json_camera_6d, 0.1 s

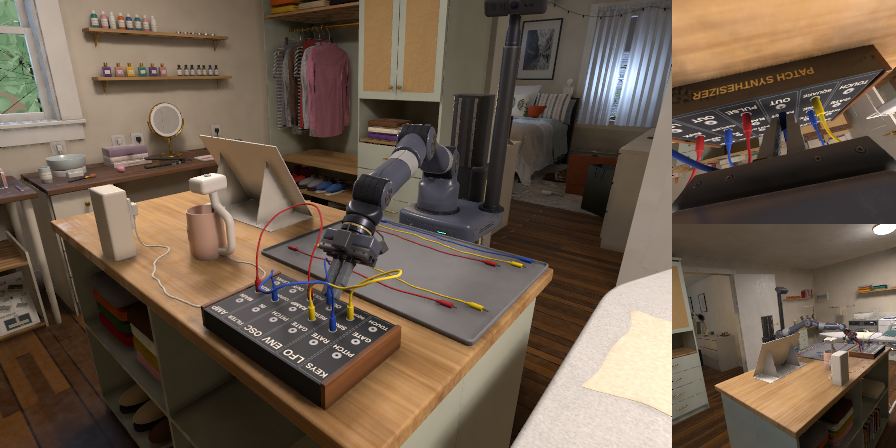R -8 130 790, -37 87 -32, 84 17 -52, 11. Base. Camera 470, -1 -94 -34
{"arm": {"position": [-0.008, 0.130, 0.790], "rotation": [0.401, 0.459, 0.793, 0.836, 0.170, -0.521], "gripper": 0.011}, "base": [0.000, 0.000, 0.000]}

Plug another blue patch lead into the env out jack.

{"arm": {"position": [-0.008, 0.135, 0.793], "rotation": [0.402, 0.457, 0.794, 0.836, 0.170, -0.521], "gripper": 0.000}, "base": [0.000, 0.000, 0.000]}
